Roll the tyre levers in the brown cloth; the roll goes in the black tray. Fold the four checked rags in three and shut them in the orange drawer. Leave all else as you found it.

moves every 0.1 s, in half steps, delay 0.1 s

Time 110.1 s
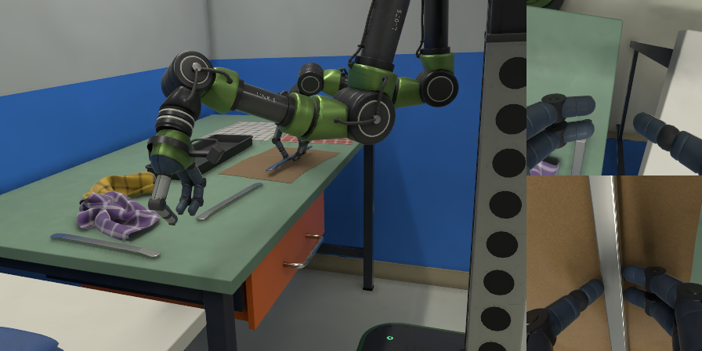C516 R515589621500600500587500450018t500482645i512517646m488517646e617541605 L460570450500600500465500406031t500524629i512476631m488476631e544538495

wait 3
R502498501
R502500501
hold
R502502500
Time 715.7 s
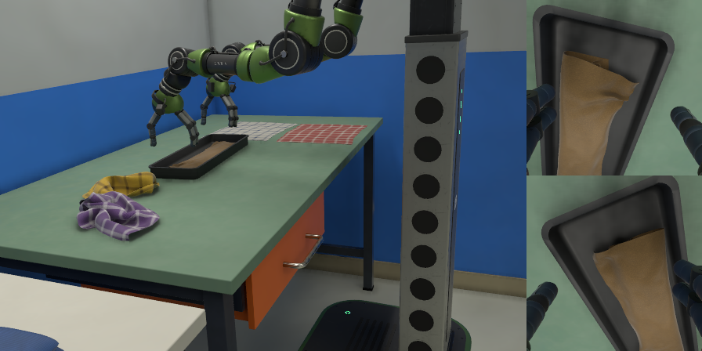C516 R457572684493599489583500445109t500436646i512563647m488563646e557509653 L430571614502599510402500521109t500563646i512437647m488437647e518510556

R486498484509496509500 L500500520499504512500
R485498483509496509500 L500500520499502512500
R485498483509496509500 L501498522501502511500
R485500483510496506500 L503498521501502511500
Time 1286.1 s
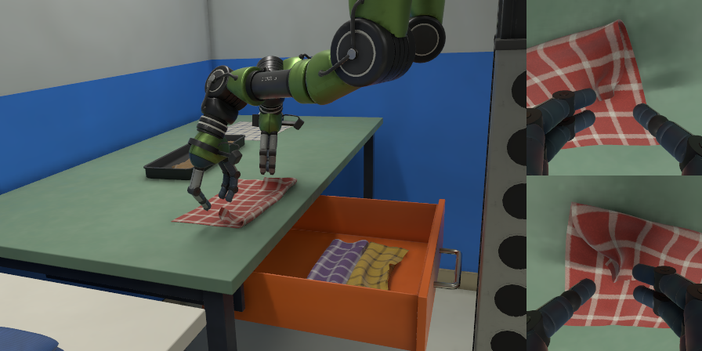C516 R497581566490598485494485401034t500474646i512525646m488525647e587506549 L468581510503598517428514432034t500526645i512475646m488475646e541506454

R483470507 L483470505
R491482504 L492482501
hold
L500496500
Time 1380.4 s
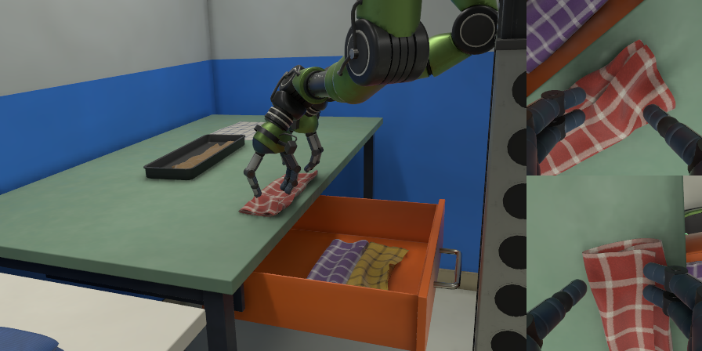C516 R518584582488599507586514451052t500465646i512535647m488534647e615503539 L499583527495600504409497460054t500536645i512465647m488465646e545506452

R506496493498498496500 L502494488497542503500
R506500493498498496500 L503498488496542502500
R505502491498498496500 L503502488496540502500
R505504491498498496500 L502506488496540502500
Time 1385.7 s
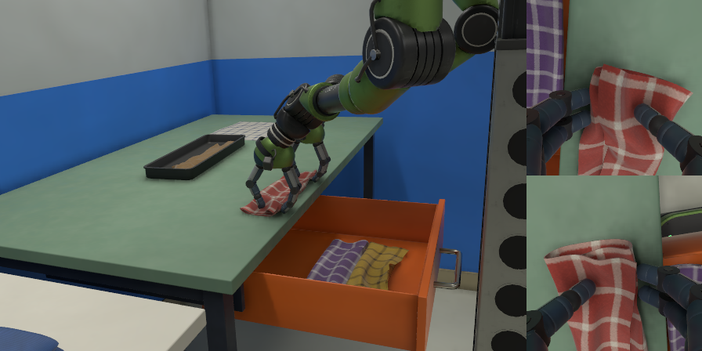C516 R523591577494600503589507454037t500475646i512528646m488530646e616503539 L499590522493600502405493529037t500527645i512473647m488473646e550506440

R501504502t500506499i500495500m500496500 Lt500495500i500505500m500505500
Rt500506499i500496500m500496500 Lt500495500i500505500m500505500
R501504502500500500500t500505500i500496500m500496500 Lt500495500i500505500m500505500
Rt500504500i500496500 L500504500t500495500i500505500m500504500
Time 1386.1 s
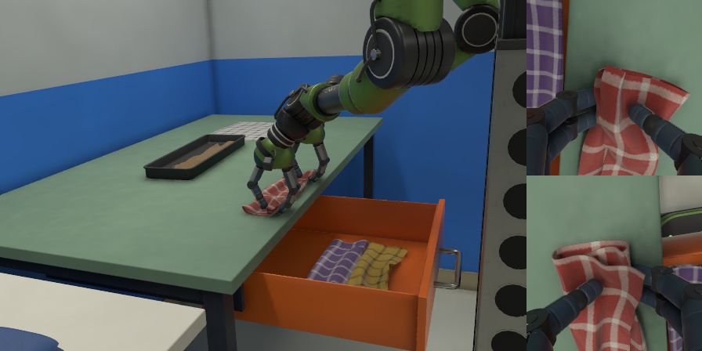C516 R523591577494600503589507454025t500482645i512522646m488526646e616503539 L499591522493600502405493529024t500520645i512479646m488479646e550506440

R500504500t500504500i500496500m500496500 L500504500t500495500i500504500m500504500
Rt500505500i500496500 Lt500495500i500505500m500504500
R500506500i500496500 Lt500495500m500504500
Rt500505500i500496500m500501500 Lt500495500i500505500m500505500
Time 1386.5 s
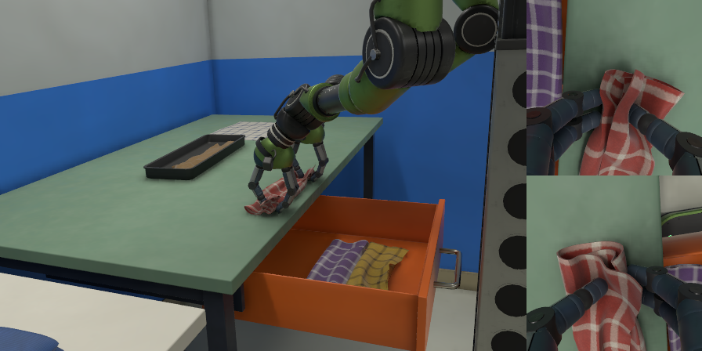C516 R523591577494600503589507454018t500486646i512518646m488525646e616503539 L499591522493600502405492529016t500516646i512483647m488482647e550506440

R500504500t500505500i500495500m500501501 L501506497t500499500i500505500m500505500
Rt500505500i500495500 Lt500501500i500506500m500505500
Rt500500499i500494500 L501506497i500506500m500506500
Rt500499499i500494499 L501504497i500507500m500506500
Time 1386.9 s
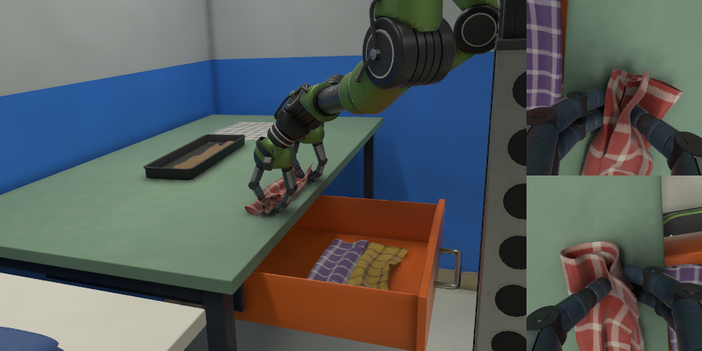C516 R523591577493600503589507454015t500489646i512516647m488526646e616503539 L499591522493600502405492529013t500516646i512486647m488485647e550506440

Ri500493499m500501500 Li500507499m500507499
Ri500494499 Li500507499m500507499
Ri500495500 Li500508499m500507499
R502506499i500495500 Lm500507499
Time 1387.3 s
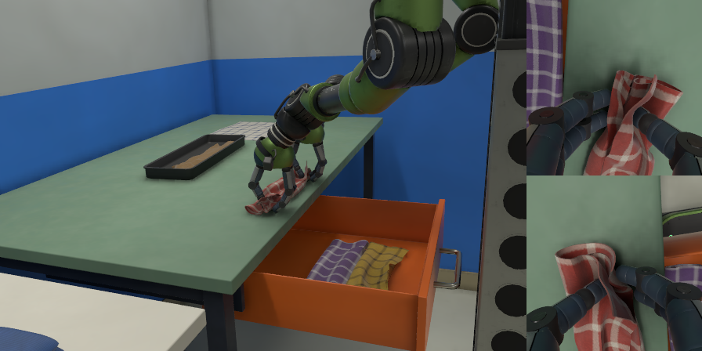C516 R523591577494600503589507454013t500487645i512509647m488526646e616503539 L499590522493600502405492529011t500518646i512490648m488489648e550506440

Ri500495500 Li500508499m500508499
Ri500494500 Li500508498
Ri500494499 Li500504499
Rt500502499i500497498m500500501 Lt500491497i500507497m500507497
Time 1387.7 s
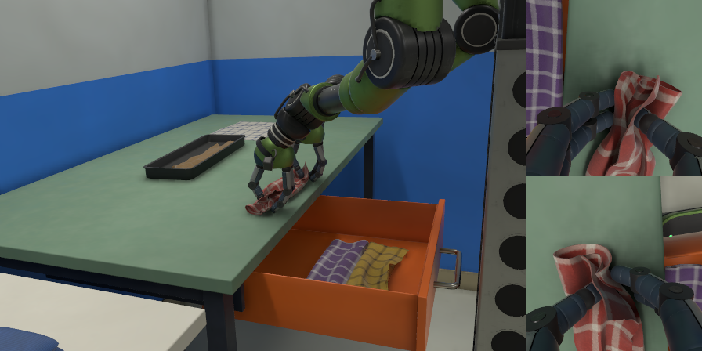C516 R523591577494600503589507454011t500487645i512505647m488526646e616503539 L499590522493600502405492529007t500519646i512495648m488494648e550506440

Rt500509497i500494497m500495500 Lt500485494i500512494m500511494
R503504501t500514494i500490495m500490498 Lt500481492i500515492m500514492
R501504502t500515493i500489494m500489497 Lt500484493m500513493
Ri500488494m500491498
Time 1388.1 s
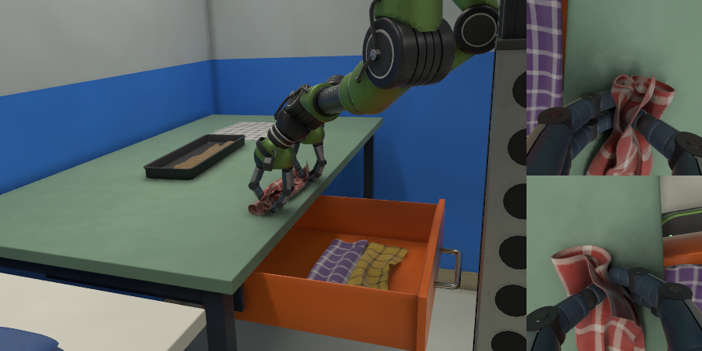C516 R523591577494600503589507454004t500491644i512504646m488520645e616503539 L499591522493600502405492529002t500514644i512496647m488495647e550506440

R502504499t500513494i500487494 L501504497
R502504499
hold
R502506499
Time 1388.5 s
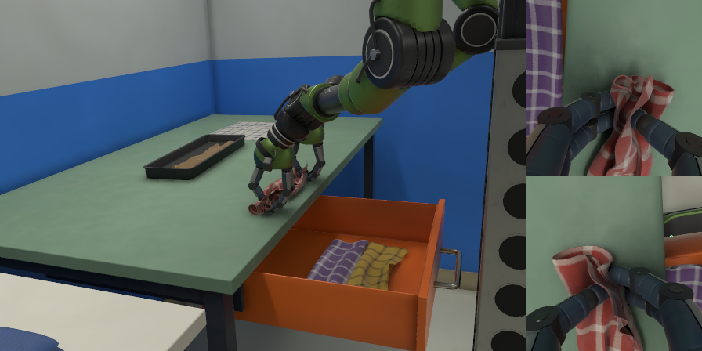C516 R523591577493600503589507454002t500491644i512504646m488516644e616503539 L499591522493600502405492529001t500514644i512497647m488495647e550506440

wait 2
L499506498
hold
L499504498
hold
R500506500
hold
L497504499
R501506502
R499504503
L497504499
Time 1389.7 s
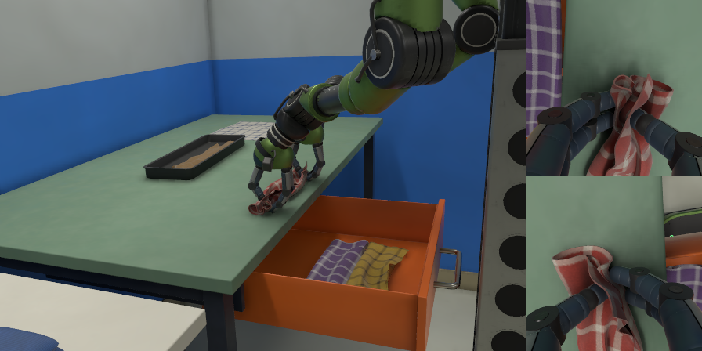C516 R522591577493600503589507454002t500491644i512504646m488516644e616503539 L499591522493600502405492529001t500514644i512497647m488495647e550506441

R498506501
Rt500513494
L497506499
R500506500
R498506501 L496504500
hold
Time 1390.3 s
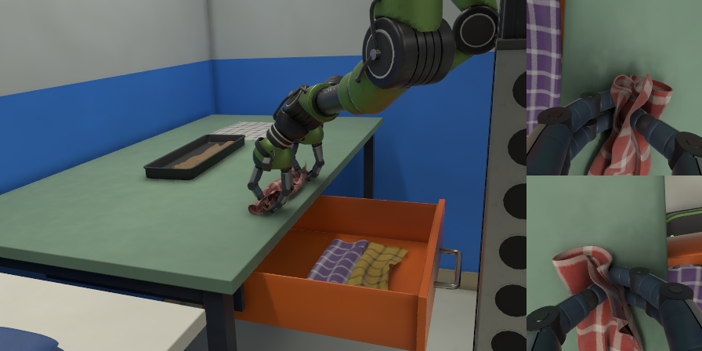C516 R522591578493600503589507454002t500491644i512504646m488516644e615503539 L499591522493600502405492529001t500514644i512497647m488495647e550506441

hold
R499506503
L497504499
L496504500
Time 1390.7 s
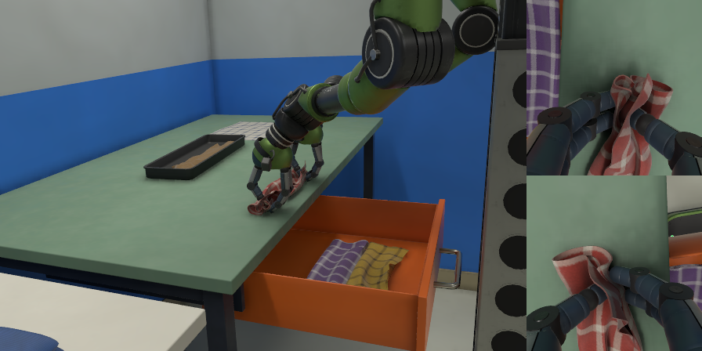C516 R522591578493600503589507454002t500491644i512504646m488516644e615503540 L498591522493600502405493529001t500514644i512497647m488495647e550506441

hold
R498506501
L498506501
hold
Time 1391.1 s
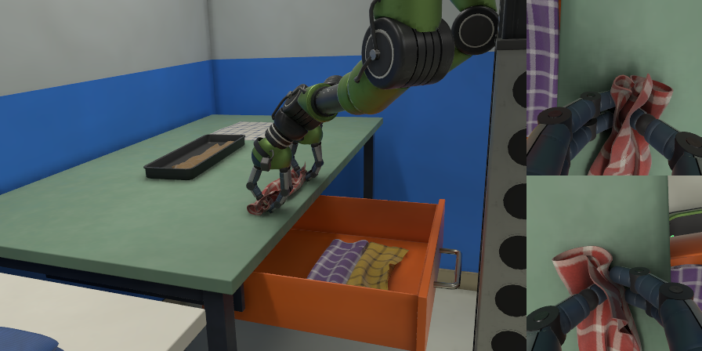C516 R522591578493600503589507454002t500491644i512504646m488516644e615503540 L498591522493600502405493529001t500514644i512497647m488494647e550506441

L498504501
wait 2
R500498500501500502500 L497498499501500502500
R501488502500500504500 L497488499502500504500
R499470503502500510500i500486494 L497470499504500509500
R498450501505500515500 L498452501506500515500
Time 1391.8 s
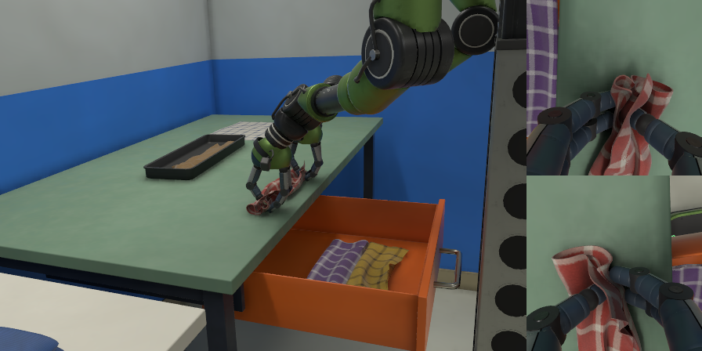C516 R521591578493600504589508454001t500492644i512504646m488516644e615503539 L498591522492600503405492529001t500514644i512497647m488494647e550506441

R500440500508500523500 L500444500510500522500
R501440497509500526500m500497499 L500444500511500526500
R502454499510500522500 L500454500510500524500
R500468500507500517500t500513494 L498468501507500517500
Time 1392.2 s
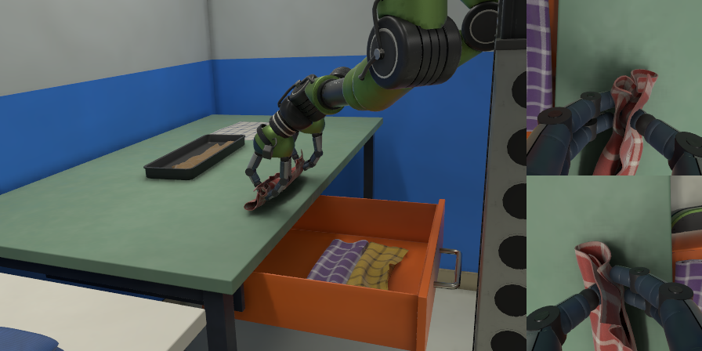C516 R521583578482598507587519455001t500492644i512505647m488515644e621501537 L497583523482598507406481529001t500514644i512497647m488495647e551506436

R498482501 L498482501504500509500
R498492501502500506500
Ri500485494
hold
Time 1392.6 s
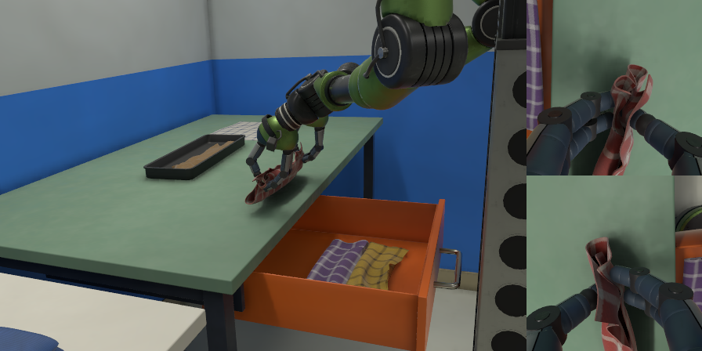C516 R520578579475596510585527455001t500492644i512505647m488515644e624499535 L497578523475596510408473528001t500514644i512497647m488495647e552505433

hold
Ri500485493m500497499
hold
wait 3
B498500500
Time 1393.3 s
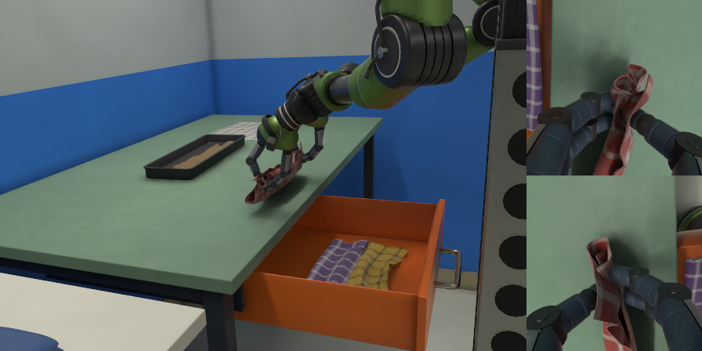C516 R520578579475596510585527456001t500492644i512504647m488515644e625499535 L497578523475596510408473528001t500514644i512497647m488495647e552505433

B489500501
B474500502
B459499503
L512494493 B449499504
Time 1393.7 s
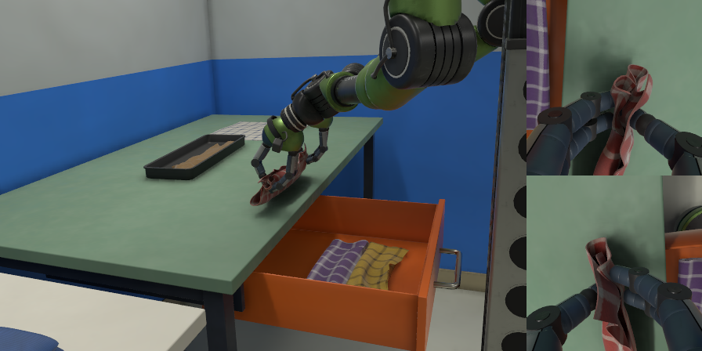C516 R525579576475596510586526456001t500492644i512504647m488515644e629499534 L502579520475596510408474528001t500514644i512497647m488495647e556505431

B443499504
B443499504
B449499504
B461499503
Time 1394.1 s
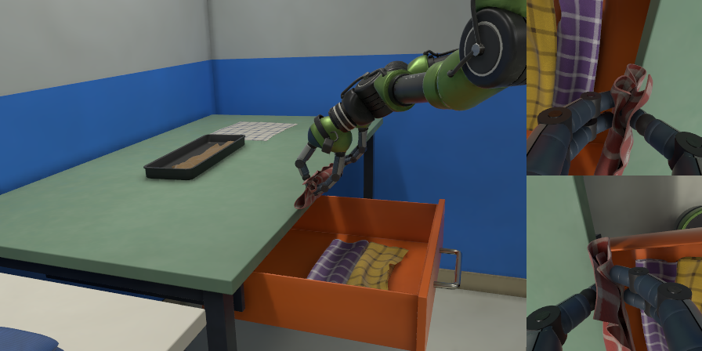C516 R548578566474596510586528457001t500492644i512504647m488515644e650499525 L526578509474596510408472527001t500514644i512497647m488495647e578505422

B476500502
hold
hold
hold
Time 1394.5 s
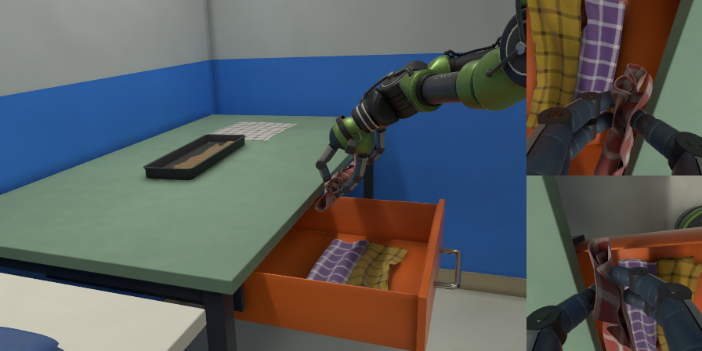C516 R555578562474596510586528457001t500492644i512504647m488515644e660500521 L533578506474596510407473526001t500514644i512497647m488495647e589505418

hold
R507498497
hold
hold
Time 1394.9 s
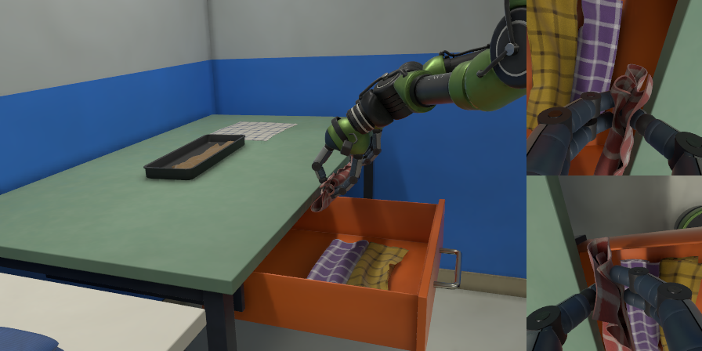C516 R554578563475596509586527457001t500492644i512504647m488515644e660499522 L532578506475596509407473526001t500514644i512497647m488495647e589505418

hold
hold
hold
hold
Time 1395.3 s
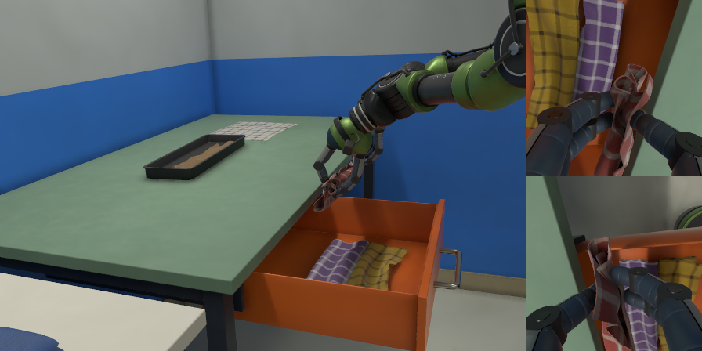C516 R555578562474596510586527457000t500492644i512504647m488515644e660499521 L532578506475596509407473526001t500514644i512497647m488495647e589505418

hold
hold
R500500494 L500500494
R495502487 L495502487
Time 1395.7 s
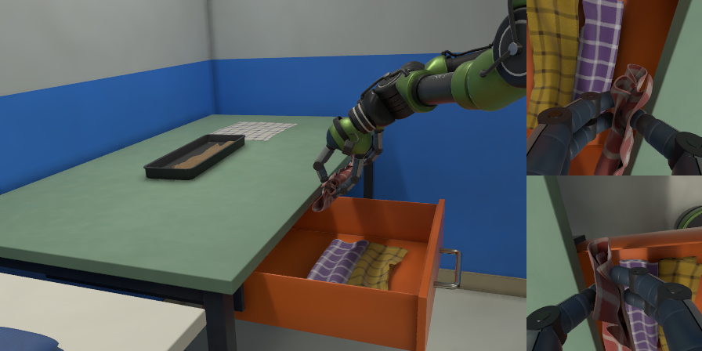C516 R555578562474596510586527457000t500492644i512504647m488515644e660499521 L532578506475596509407473526001t500514644i512497647m488495647e589505418

R487504473501502502500 L485504474501502502500
R480508461 L478508462502502504500
R468512444502502504500 L468512444502504506500
R462518434502502506500 L459518432503504507500
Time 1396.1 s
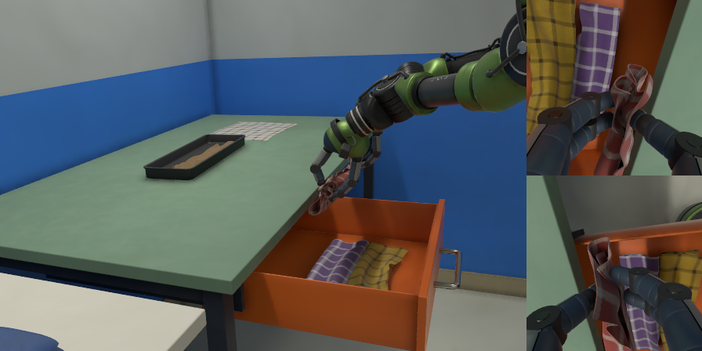C516 R552579558474596510586528457000t500492644i512504647m488515644e660500525 L529579502474596510408472527001t500514644i512497647m488495647e590505416

R454534430504502509500 L451536429504502509500
R451556434505502513500 L449556434505502511500
R451576444505502513500 L454578445505500513500
R457590457503500514500 L461592458505500511500
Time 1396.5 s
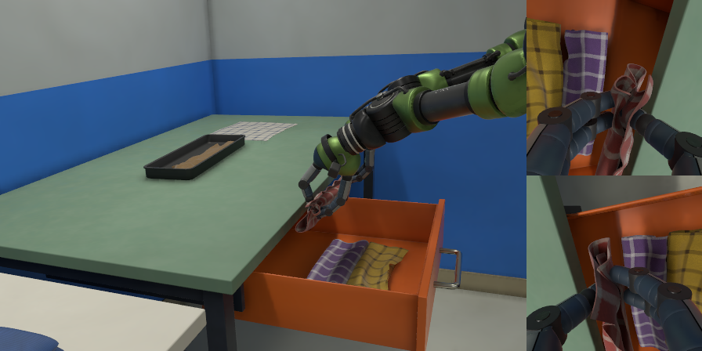C516 R544588546469594513584534457000t500492644i512504647m488515644e653503536 L520587490468594513410466527001t500514644i512497647m488495647e597504413

R468600474502500510500 L472602475504500509500
R481606486 L484608487
R497608493 L500608494
R511604491 L513604495500500500500
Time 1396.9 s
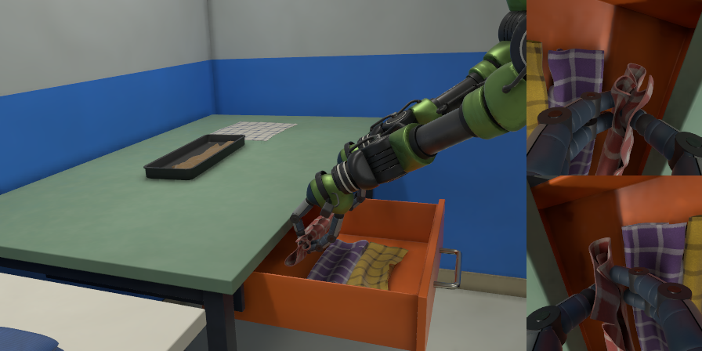C516 R540602543465593515582538457000t500492644i512504647m488515644e643505536 L517602487465593514411462527001t500514644i512497647m488495647e594505418

R527590487496500491500 L529590490496500491500
R537572485492500480500 L537572485492500480500
R533552486489500472500 L535552486489500472500
R527536491488500470500 L526536489488500470500
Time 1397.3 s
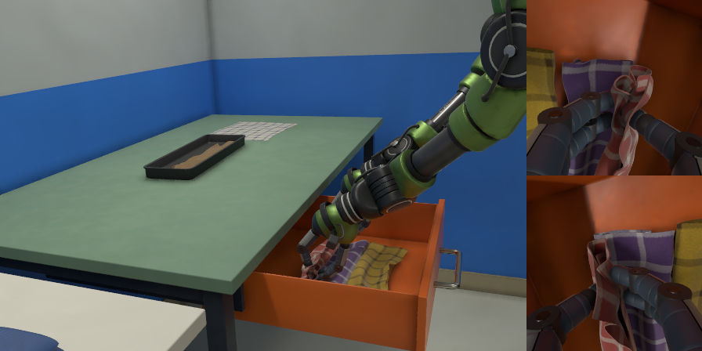C516 R545618541473596511585529456000t500492644i512504647m488515644e633506535 L522618485473596511409471528001t500514644i512497647m488495647e588506427

R515522494489500472500t500513494 L515522494489500472500
R509514496488500477500 L507514497491500478500
R505510496491500484500 L506510498493500483500
R503506497495500489500m500497499 L504506498495500489500
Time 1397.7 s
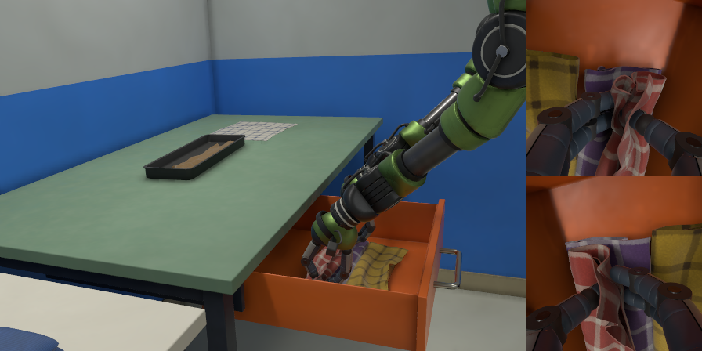C516 R547621540485599506588516454000t500492644i512504647m488515644e630507534 L524621484485599506406484529001t500514644i512497647m488494647e586507429

hold
R502500499
hold
hold
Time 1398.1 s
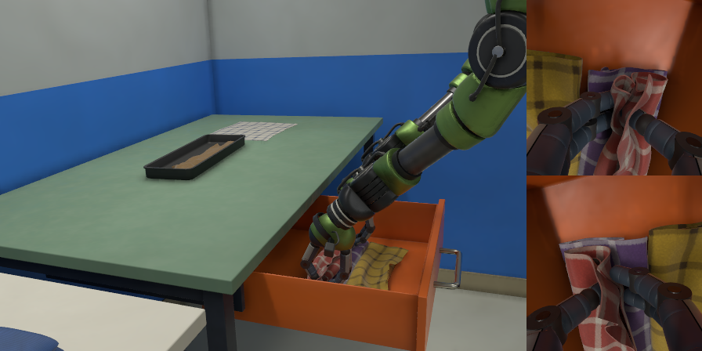C516 R547622540489599505588512454000t500492644i512505647m488515644e628507534 L524622484488599504405488529001t500514644i512497647m488494647e586507430

hold
Rt500510495i500489494m500499499 L500500500499500498500t500489496i500509495m500510495
R500500500499500498500t500495500i500505499m500507502 Lt500502500i500494499m500495499
R500500500498500496500t500479502i500523500m500516503 L500500500498500496500t500516501i500476500m500479500
R500500500498500494500t500473502m500518502 L500500500498500494500t500521502i500471500m500474500
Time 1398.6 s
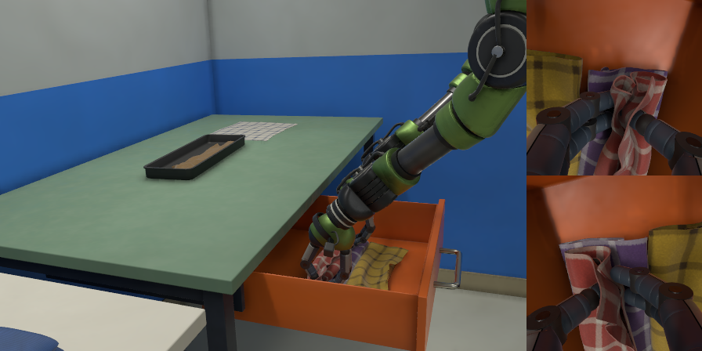C516 R547622540489599505588512454002t500492643i512506647m488516644e628507534 L524622484489599504405488529003t500514644i512495646m488493647e585507430

R500500500497500493500t500478501i500524500 L500500500499500492500t500519501i500476500m500477500
R500500500497500493500t500489500 L498500501499500492500t500509501
R498502501497500493500i500508499m500502500 L498500501497500493500t500503500i500495500
R500502500497500493500 L499500503497500493500m500498500
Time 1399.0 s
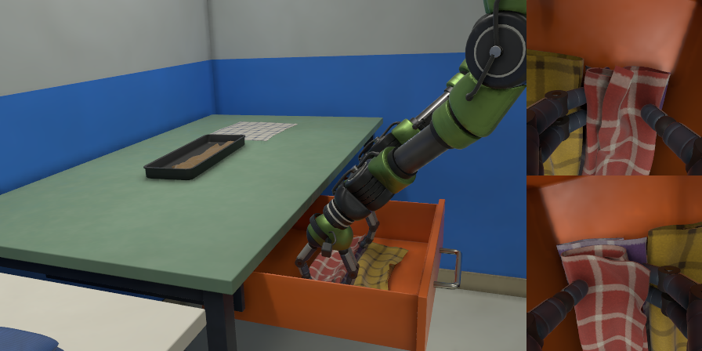C516 R547622540493600503589508454050t500466646i512531647m488533646e627507534 L524622484493600503405492529050t500535646i512467647m488468647e585507431

R500500500497500493500 L501500502497500493500
R500500500 L502500499498500494500
R502500499498500494500 L502500499498500494500
R502500499497500493500 L502500499498500494500
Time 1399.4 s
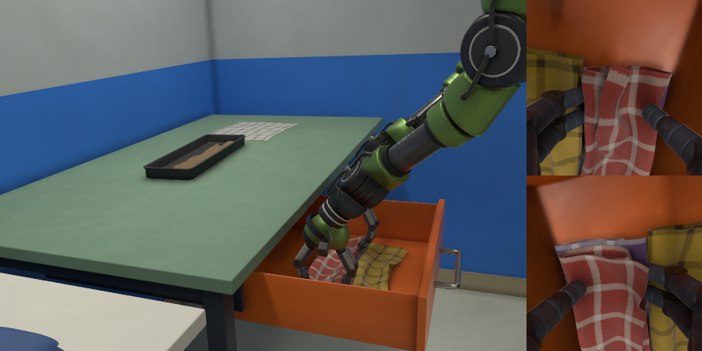C516 R547622540497600501589503454052t500465646i512534646m488534646e625507534 L524622484497600502405497530052t500535646i512466647m488466646e584507433

R502500499497500493500 L502500499497500493500
R502498499497500493500 L502500499497500493500
R502498499497500493500 L502498499497500493500
R502498499497500493500 L502498499497500493500
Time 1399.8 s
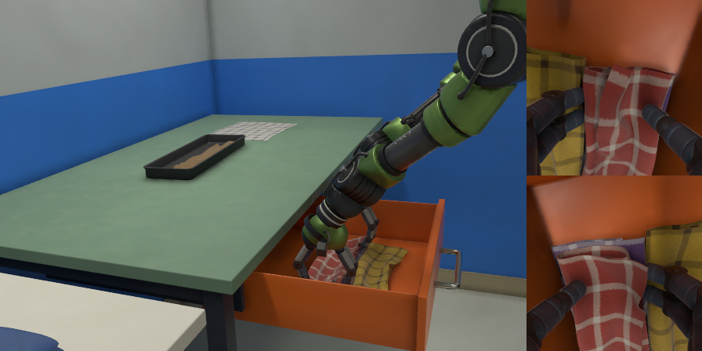C516 R547623540501600500589499454052t500465646i512534646m488534646e624507534 L524623484501600500405501530052t500535646i512466647m488466647e583507434

R504498498497500493500 L504498498497500493500
R504498498498500494500 L504498498497500493500
R504498498498500494500
R504498498 L504498498498500496500
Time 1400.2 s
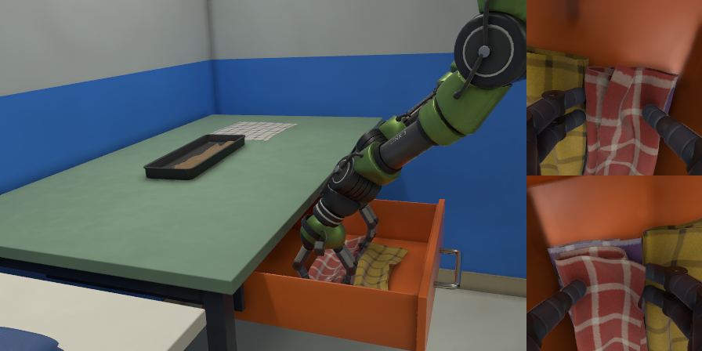C516 R547622540505600498589495454052t500465646i512534646m488534646e623507534 L524623484505600498405506530052t500535646i512466647m488466647e582507434

hold
hold
hold
hold
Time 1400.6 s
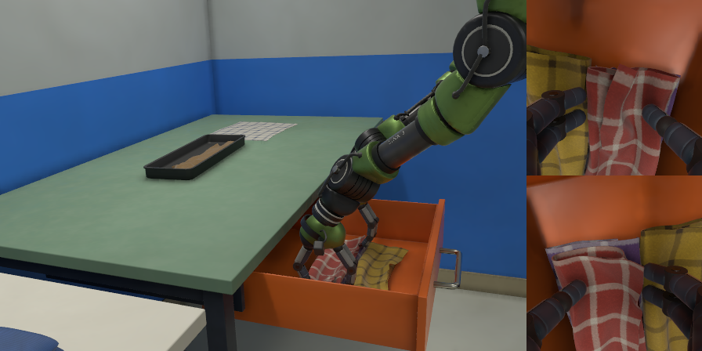C516 R547622540506600498589493454052t500465646i512534646m488534646e623507534 L524622484506600497405507530052t500535646i512466647m488466647e582507435

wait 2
R506496498 L507498497
R509494496 L513494495
R515488494 L528492489
R518480492 L539486484501500502500
R524466490502500504500 L546476481502500504500
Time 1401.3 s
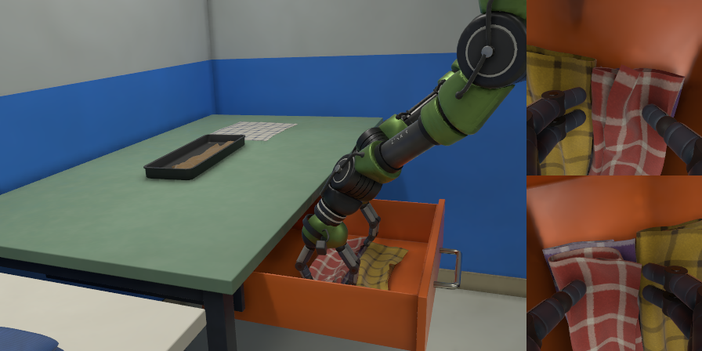C516 R549622540507600498589493454052t500465646i512534646m488534646e624507534 L526622483507600497405507530052t500535646i512466647m488466647e583507433

R526454489503500507500 L548466480503500507500
R524442490505502511500 L539450484505498511500
R518436492505504511500 L528438489505496511500
R512432497505508511500 L510430494505492511500
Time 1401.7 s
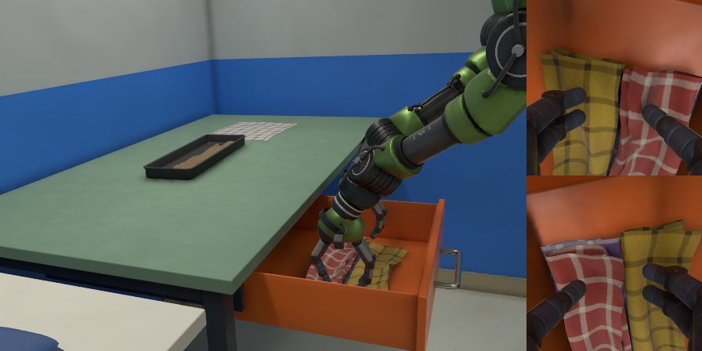C516 R552615538503600499589496454052t500465646i512534646m488534646e634506535 L533617480503600499404503529052t500535646i512466647m488466647e591506424

R506432500504514509500 L499428498504486509500
R503434501503516507500 L492428501503484507500
R501436502501518508500 L490428502504482505500
R502440504500516506500 L491434499504484505500
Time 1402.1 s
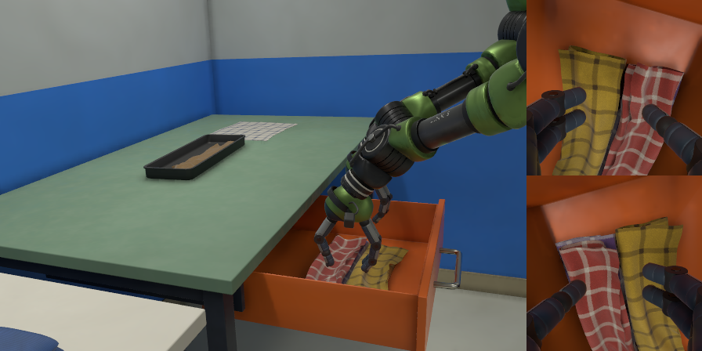C516 R553604538498600501586503448052t500465646i512534646m488534646e644505536 L534606479497600501403497523052t500535646i512466647m488466647e596505416

R501446502502516506500 L493440499502484506500
R501458502502512504500 L496454500502488504500
R501470502 L496468502502492504500
R501484502501504502500 L496482502501496502500
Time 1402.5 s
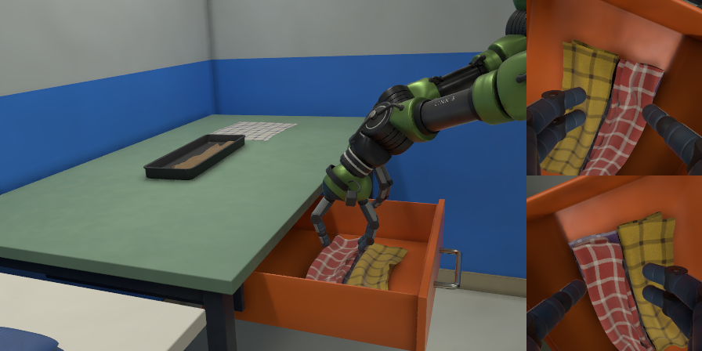C516 R553595538494600502581506441052t500465646i512534646m488534646e648504537 L532595479494600502401494515052t500535646i512466647m488466647e598503412

hold
hold
hold
R498494501500502500500t500504500i500496500m500496500 L498494501500498500500t500496500i500504500m500504500
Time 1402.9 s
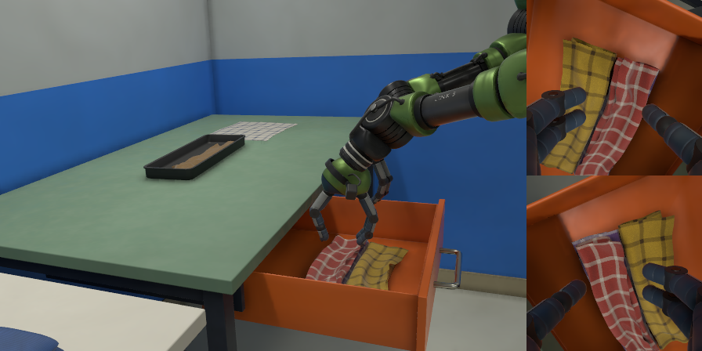C516 R553593539494600503579507440052t500465646i512534646m488534646e649504537 L532593480494600503401493513052t500535646i512466647m488466647e598503412

R495486504500506500500t500505500m500495500 L497486503500494500500t500495500i500505500m500505500
R489472509499510498500t500505500i500495500 L490474506499488498500t500495500i500505500m500505500
R482460514497516499500t500505500i500496500m500495500 L483460511501480497500t500495500i500505500m500505500
R472444520497522497500t500504500i500496500 L472444516501472497500t500497500i500502500m500502500
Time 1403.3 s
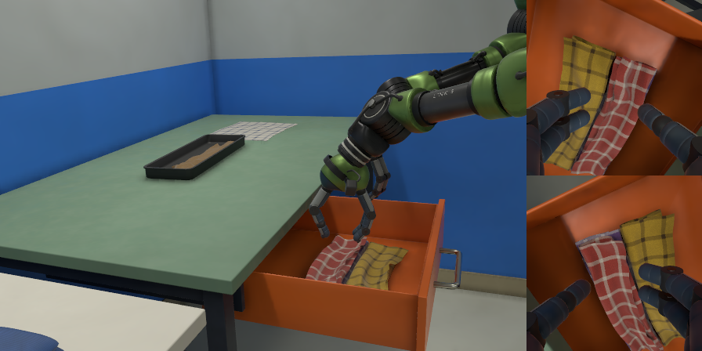C516 R552591539494600503577506437043t500470646i512530646m488530646e649504537 L531591480494600502401494509043t500530646i512470647m488470647e598503412

R465432525497528497500t500503499i500499500m500498500 L467430520500466496500t500492498i500506499m500506499
R460422529497532497500t500508498i500495499m500495499 L462422524500462496500t500497499i500503499m500502499
R457420533498534496500t500502500i500499500m500499500 L459420528500462496500t500493498i500506499m500506499
R451426538498534496500t500505499i500496499m500496499 L452426531498460496500t500503501i500499501m500499501
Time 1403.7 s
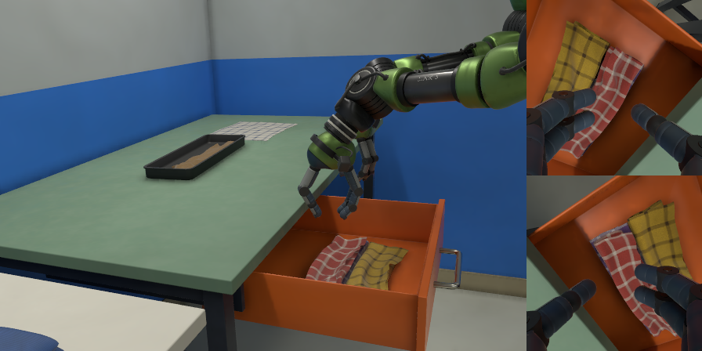C516 R547580544496600501567504425032t500476644i512526646m488525646e645505535 L525580484496600502401496490032t500524644i512475646m488475646e596505416

R441436541498536496500t500496501i500500501m500501501 L444436536498460496500
R433448547499536498500 L435446542498458496500
R428456551499536498500t500496501 L429454549499458498500i500499500m500499500
R426460552499536498500m500501500 L425458550499458498500
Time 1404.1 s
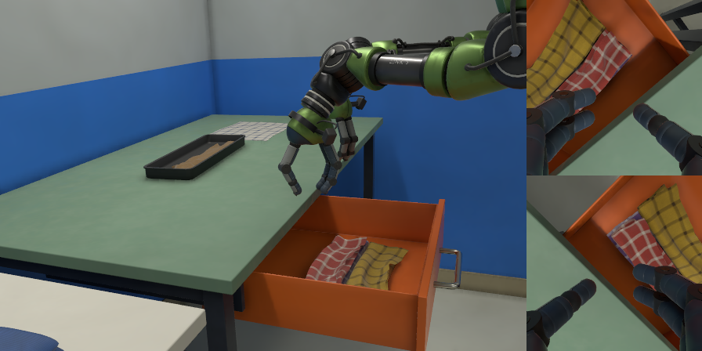C516 R537570550497600501550502414035t500474645i512526647m488525647e635506534 L516570490497600501405498468036t500527645i512474647m488474647e589506426

R424460553499536498500 L425460550499460498500
R424460553499536498500 L425462550499460498500
R424460553499536498500 L425460550499460498500
R426460552499536498500 L425460550499460498500
